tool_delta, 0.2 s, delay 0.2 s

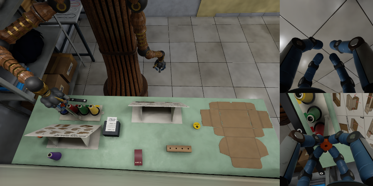R -579 914 399, 0 100 1, -92 0 -39, 22, tips 0 -21 176, 21 0 176, 0 21 176, -21 -1 176. L 173 1550 1143, 0 100 0, -100 0 6, 30, tips 0 24 178, 25 0 179, 0 -25 179, -25 0 179. Base. Camera 1975, -4 89 46, 100 5 0

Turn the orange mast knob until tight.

R501499499500501584485t500519488i473499482m501472482r529501481 L500500500500500500501t500501500i500500500r500500500 B500500500
